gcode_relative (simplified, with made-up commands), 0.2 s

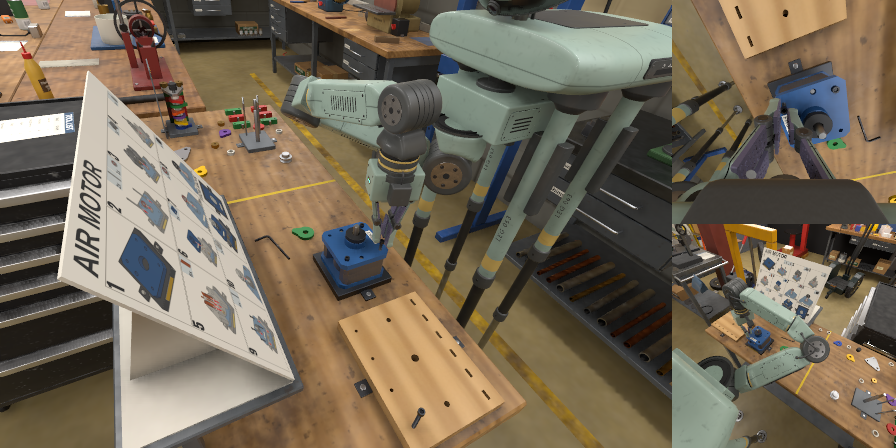R 483 121 99, 0 -1 -100, 94 -34 0, 8. Base. Camera 812 504 524, -39 -66 -64, -89 46 7

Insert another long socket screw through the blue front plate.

G91 G1 X-0.2 Y0.4 Z-9.9 A0.0 B0.0 C0.0 S5.7
